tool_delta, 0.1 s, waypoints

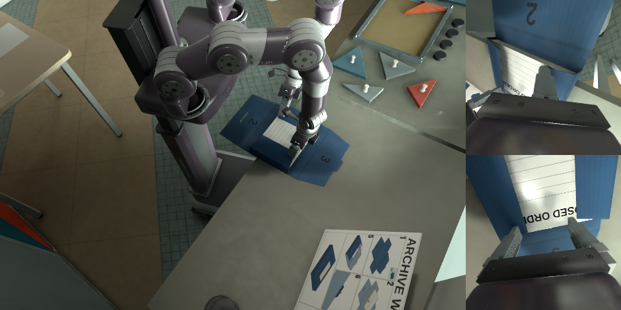R 141 972 578, -7 98 17, 60 -10 79, 94. L 90 987 734, -31 85 -43, 49 53 69, 0. Base. Camera 1029, -9 87 49, 99 11 0

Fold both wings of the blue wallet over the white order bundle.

R500502505504498499500 L500500500500500500500 B500499500
